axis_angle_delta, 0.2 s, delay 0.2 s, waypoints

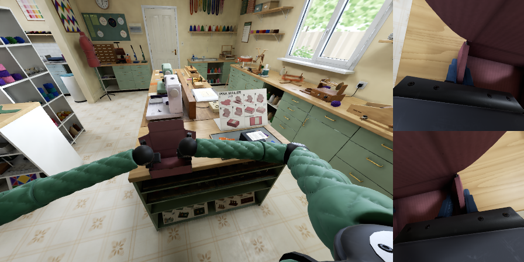R 687 -101 37, 55 -6 -84, -7 -100 2, 26. L 700 100 22, 55 -4 -84, -6 -100 1, 9. Base. Head -14 36. Camera 146 -20 621, 78 -20 -59, -24 -97 0

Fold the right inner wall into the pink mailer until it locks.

right position: 0.0 -0.5 0.4; rotation: 0.86 0.14 0.49 1.0; gripper: 1.2
left position: 0.0 0.0 -0.7; rotation: -0.05 -0.97 0.23 1.4; gripper: 0.0
base: 0.0 0.0 0.0
head: 0.0 -0.2
